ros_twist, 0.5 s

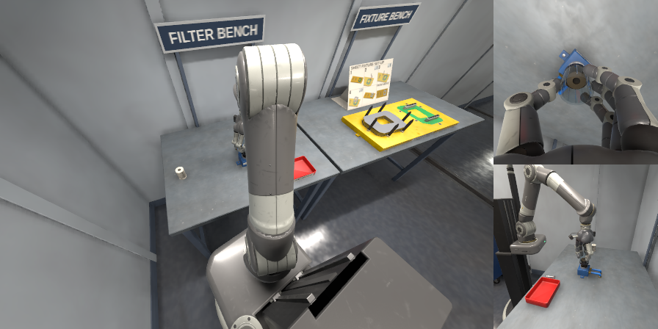R 515 -229 980, 0 0 -100, -42 91 0, 52, tips 0 -37 175, 30 22 178, 0 38 178, -30 21 178. Camera 4 114 1569, 53 -35 -77, -56 -83 0

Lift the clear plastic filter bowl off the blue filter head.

twist: {linear: {x: -0.085, y: 0.057, z: 0.090}, angular: {x: 0.00, y: 0.00, z: -0.67}}
gripper: {position: 0.037}
thumb: {thumb_x: 0.000, thumb_y: 0.000, thumb_z: 0.000}
index: {index_x: 0.000, index_y: 0.000, index_z: 0.000}
middle: {middle_x: 0.000, middle_y: 0.000, middle_z: 0.000}
ring: {ring_x: 0.000, ring_y: 0.000, ring_z: 0.000}
